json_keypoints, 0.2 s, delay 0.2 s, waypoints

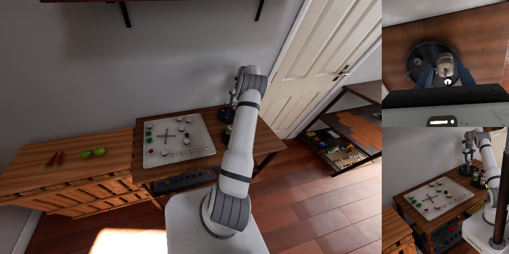R 670 -346 950, 0 1 -100, -7 -100 -1, 51. Base. Camera 1 133 1527, 65 -14 -74, -22 -98 0
{"arm": {"points": [670.6, -347.1, 1069.9, 672.5, -310.7, 950.1, 667.7, -381.7, 949.6]}, "base": [0.0, 0.0, 0.000]}

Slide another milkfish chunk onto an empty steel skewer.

{"arm": {"points": [668.6, -342.9, 1095.2, 671.7, -307.0, 975.3, 666.2, -377.9, 975.0]}, "base": [1.2, 0.0, 0.000]}
